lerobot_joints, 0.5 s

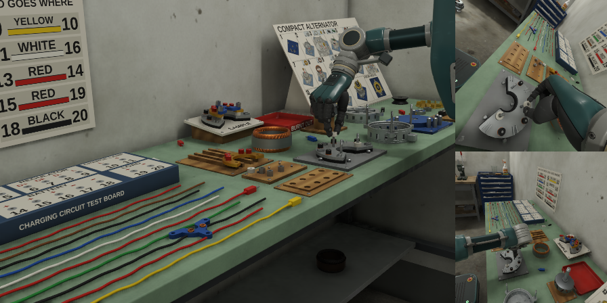R joints 69 67 -78 83 119 -71 -77, 512 -304 57, -1 0 -100, 12 99 0, 5, tips 16 32 124, 16 59 125, 7 45 63, -10 42 56, -22 41 51. Torso joints 710. Base. Camera -178 815 368, 66 -71 -27, -74 -67 -4
{"j1.pos": 68.9, "j2.pos": 66.9, "j3.pos": -77.6, "j4.pos": 82.7, "j5.pos": 118.9, "j6.pos": -70.5, "j7.pos": -76.6, "grip.pos": 5, "thumb_x.pos": 15.5, "thumb_y.pos": 32.4, "thumb_z.pos": 124.2, "index_x.pos": 15.7, "index_y.pos": 58.7, "index_z.pos": 125.5, "middle_x.pos": 6.9, "middle_y.pos": 45.3, "middle_z.pos": 62.6, "ring_x.pos": -10.0, "ring_y.pos": 42.2, "ring_z.pos": 56.2, "little_x.pos": -21.8, "little_y.pos": 41.5, "little_z.pos": 50.7, "t1.pos": 709.8, "forward.pos": 0.0, "left.pos": 0.0, "turn_left.pos": 0.0}

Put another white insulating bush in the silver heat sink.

{"j1.pos": 68.0, "j2.pos": 66.6, "j3.pos": -77.6, "j4.pos": 82.1, "j5.pos": 118.8, "j6.pos": -69.8, "j7.pos": -77.4, "grip.pos": 0, "thumb_x.pos": 16.8, "thumb_y.pos": 44.5, "thumb_z.pos": 120.9, "index_x.pos": 17.5, "index_y.pos": 47.0, "index_z.pos": 121.4, "middle_x.pos": 6.9, "middle_y.pos": 45.3, "middle_z.pos": 62.5, "ring_x.pos": -10.5, "ring_y.pos": 41.7, "ring_z.pos": 56.8, "little_x.pos": -21.4, "little_y.pos": 41.5, "little_z.pos": 50.6, "t1.pos": 709.8, "forward.pos": 0.0, "left.pos": 0.0, "turn_left.pos": 0.0}
